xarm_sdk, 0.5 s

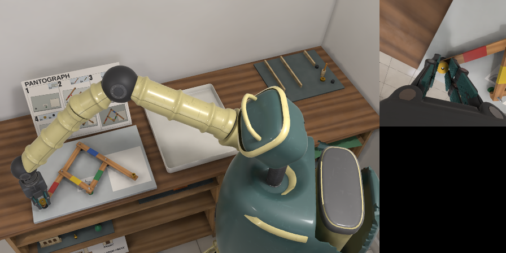R 882 -35 61, 0 1 -100, -72 -69 0, 22. Base. Camera 191 641 1497, 10 -62 -78, -99 -17 1
arm.set_servo_cartesian([882.0, -34.9, 61.1, -179.8, 0.3, -46.4])
arm.set_gripper_position(170)
base.move(0.0, 0.0, 0.0)

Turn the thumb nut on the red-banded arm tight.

arm.set_servo_cartesian([882.4, -34.6, 61.8, -179.9, 0.1, -105.9])
arm.set_gripper_position(103)
